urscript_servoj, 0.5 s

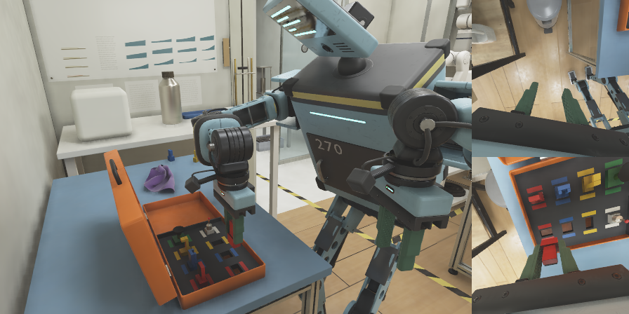R joints 108 8 -78 83 79 -100 82, 515 8 910, 0 -1 -100, -17 -98 1, 29. L joints 129 65 -89 121 100 -97 27, 421 302 998, 0 0 -100, -50 -87 0, 44. Torso joints 396. Base. Camera 832 462 1293, -55 -76 -34, -80 59 -3
servoj([1.8776, 0.1476, -1.3616, 1.4461, 1.3717, -1.7369, 1.4391]) # right
rq_move(188) # right
servoj([2.2490, 1.1326, -1.5451, 2.1156, 1.7463, -1.7012, 0.4721]) # left
rq_move(153) # left
set_torso([0.396])
set_base([0.000, 0.000, 0.0000])

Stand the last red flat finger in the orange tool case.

servoj([1.8109, 0.1245, -1.4300, 1.3942, 1.3119, -1.6319, 1.4160]) # right
rq_move(207) # right
servoj([2.2525, 1.1335, -1.5424, 2.1159, 1.7492, -1.7033, 0.4721]) # left
set_torso([0.395])
